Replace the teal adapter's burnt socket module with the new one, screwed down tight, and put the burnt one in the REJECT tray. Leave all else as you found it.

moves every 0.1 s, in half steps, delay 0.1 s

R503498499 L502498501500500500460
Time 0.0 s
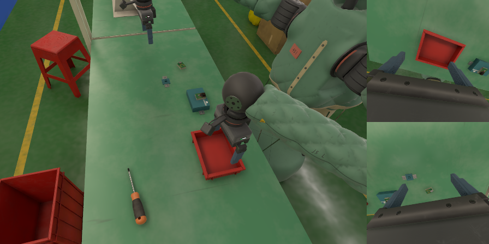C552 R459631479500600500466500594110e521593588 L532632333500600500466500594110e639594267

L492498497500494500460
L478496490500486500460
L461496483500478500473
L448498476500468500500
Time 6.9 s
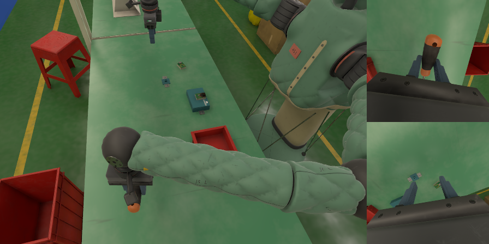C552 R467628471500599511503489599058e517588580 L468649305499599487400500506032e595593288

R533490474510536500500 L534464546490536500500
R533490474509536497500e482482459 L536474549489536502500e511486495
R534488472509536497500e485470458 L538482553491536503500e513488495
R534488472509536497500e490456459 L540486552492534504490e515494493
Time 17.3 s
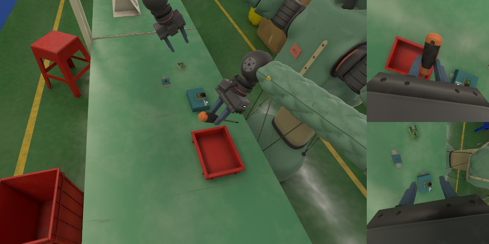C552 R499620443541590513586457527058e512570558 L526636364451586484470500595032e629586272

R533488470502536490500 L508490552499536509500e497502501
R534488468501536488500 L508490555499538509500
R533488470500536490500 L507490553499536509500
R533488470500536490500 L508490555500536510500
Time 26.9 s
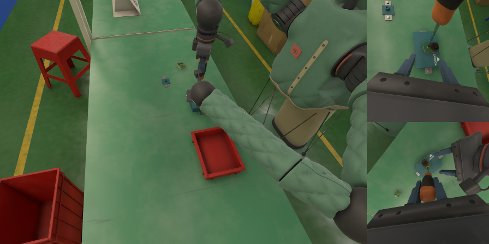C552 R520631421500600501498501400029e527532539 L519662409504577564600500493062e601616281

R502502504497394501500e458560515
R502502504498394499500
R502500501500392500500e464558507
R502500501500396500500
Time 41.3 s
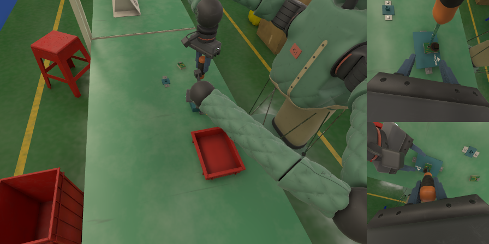C552 R519631421499600499416500554029e506576546 L519662410504577564600500493062e601616281

R502482501500484500500
R502482501500540500500e503484495
R503490502500584500500e506476495
R503494502500600500500e507474493
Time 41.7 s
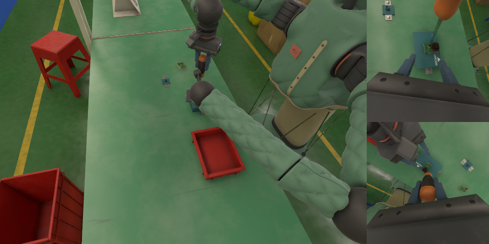C552 R519628421499600499419500558029e507573546 L519662410505577564600500493062e601615281

R501496503500604500500
R499494502500604500500e507476493
R502496501500604500500
R503494502499606502500e510470492
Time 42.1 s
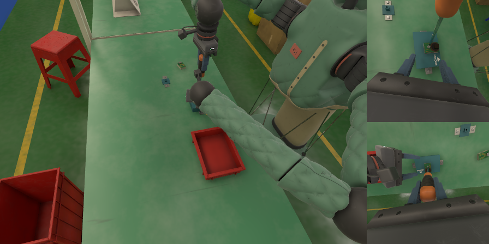C552 R519628421499600500483499599029e509566546 L519662410505577564600500493062e601615281

R503496502499604502500
R503494502500604500500e510472492
R502496501500606500500
R502496501500604500500e511470491
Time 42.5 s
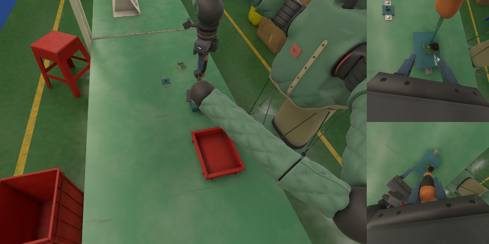C552 R519628421499600501558499581029e512559546 L519662410505577564600500493062e601615281

R502496501500606500500
R503494502500604500500e516466491
R503496502499604502500
R502494501499604502500e517466490
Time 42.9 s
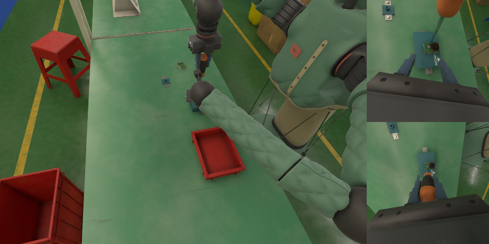C552 R520628421501600501599499516029e517550545 L519662410505577564600500493062e601616281

R502494501500606500500
R503496499500606500500e519462484
R502496501500606500500
R502494501500604500500e523460484
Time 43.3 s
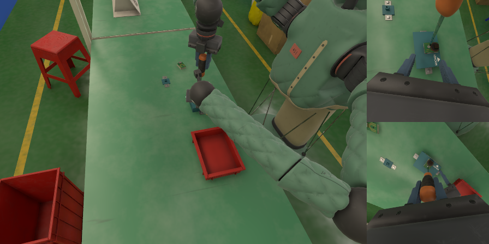C552 R520627421501600501580500440029e522541543 L519662410505577564600500493062e601615281

R502496501500604500500
R502496501500604500500e526456477
R502496501500606500500
R502494501501604503500
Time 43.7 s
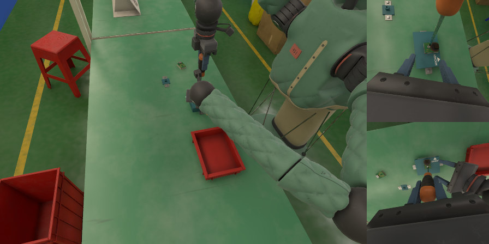C552 R519627421501600499513499401029e530530540 L519662410505577564600500493062e601615281

R502496501502596501500e532454471
R501496503500560500500
R501496503500522500500
hold
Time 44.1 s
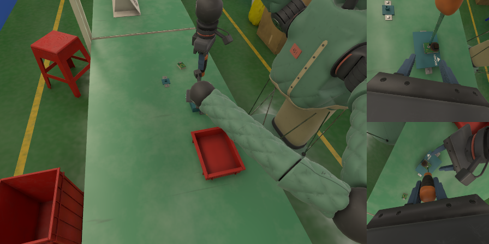C552 R520627421500600499458500409029e535522537 L519662409504576564600500493062e601616281

hold
R502504501
R503510502
R503512502
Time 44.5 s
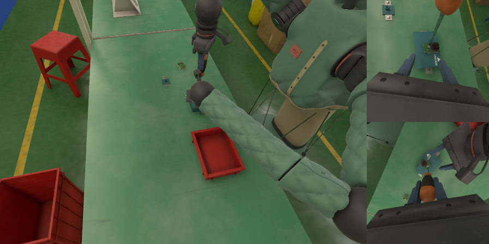C552 R519628421501600499458500409029e535523536 L519662410504577564600500493062e601615281

R502510501
R502508501
R501506503497494501500
R502502501497456501500
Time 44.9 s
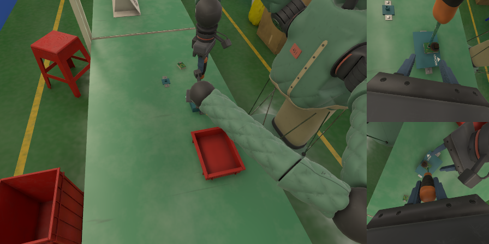C552 R520631421501600500458500409029e534524536 L519662410504577564600500493062e601615281

R502500501498416499500
R499500502498400499500e451562515
R501500503498394499500
R502500501497396501500e456562514
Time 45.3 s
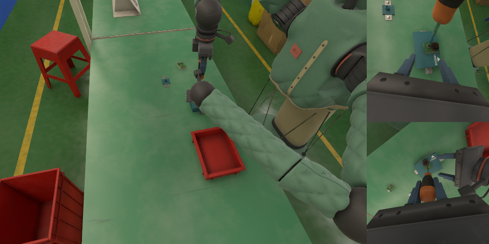C552 R519631421501600501517500402029e526534540 L519662409504577564600500493062e601615281

R503500502498394499500
R502500501498392499500e462560510
R501500503498392499500
R502502501498396499500e468554504
